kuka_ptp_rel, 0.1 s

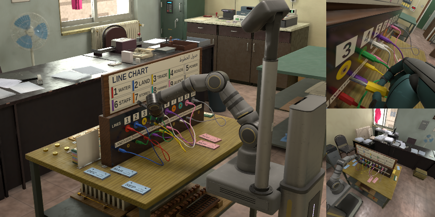R joints 1 37 20 83 119 -66 -38, 601 -1 158, 40 -1 -92, -1 -100 0, 3, tips 13 27 91, 16 46 92, 5 38 53. Torso joints 553. Base. Camera -711 1570 942, 59 -74 -32, -78 -62 -1

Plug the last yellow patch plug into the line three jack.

GRIP(0.0)
